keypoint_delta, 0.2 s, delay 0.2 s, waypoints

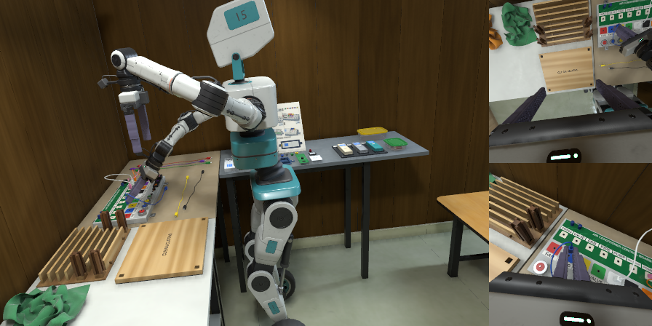R -554 605 1367, -65 71 -26, -39 -2 92, 11. L -361 292 1098, 0 100 0, -5 0 100, 128. Base. Camera 1481, -4 34 94, 99 10 0

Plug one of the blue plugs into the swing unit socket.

R500514499498498503501498495 L500500500 B500500500
